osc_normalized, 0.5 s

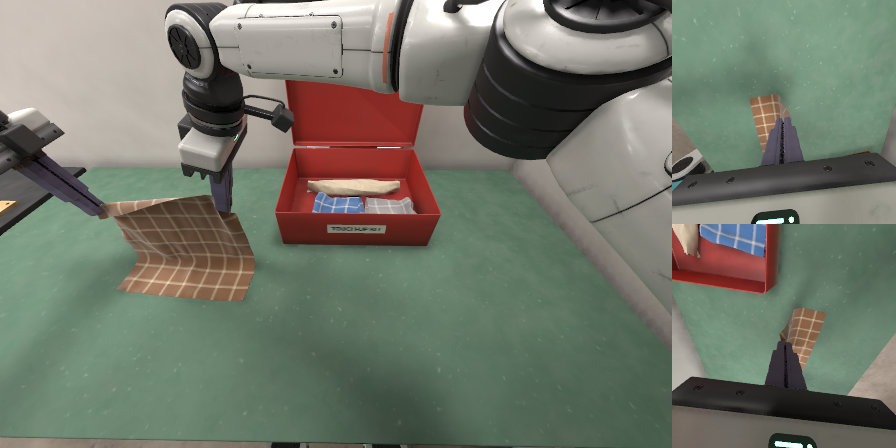R 487 211 991, 11 31 -95, -99 4 -10, 2. L 498 479 970, 6 -21 -98, 100 -5 7, 3. Base. Head 0 46. Camera 151 0 1280, 70 0 -72, 0 -100 0

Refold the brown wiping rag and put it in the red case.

[0.127, -0.007, -0.195, -0.001, -0.031, 0.000, 0.99, 0.128, -0.009, -0.195, -0.008, -0.030, -0.001, 0.92, 0.000, 0.000, 0.000, 0.000, 0.000]
